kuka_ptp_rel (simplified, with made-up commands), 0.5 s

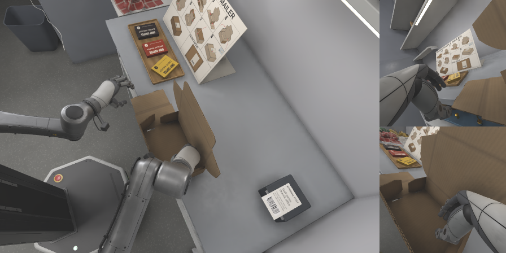R joints 6 28 -38 114 22 -64 29, 489 -124 860, -14 17 -97, 92 39 -7, 29, tips 15 28 134, 25 73 136, 6 74 135, -12 74 132. L joints -26 1 -28 95 -91 -52 112, 414 199 846, 56 21 -80, -59 -58 -56, 48, tips 13 -18 134, 25 -83 136, 7 -83 135, -11 -84 131. Torso joints 888. Base. Camera 362 -311 1622, 26 34 -90, 90 -42 10

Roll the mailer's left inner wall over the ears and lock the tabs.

R: PTP_REL {A1 -0.89, A2 -0.75, A3 -0.65, A4 -3.91, A5 -0.72, A6 3.94, A7 -1.38}
R: GRIP(29.3)
L: PTP_REL {A1 0.32, A2 1.31, A3 -2.42, A4 2.78, A5 7.27, A6 1.10, A7 -7.28}
L: GRIP(48.5)
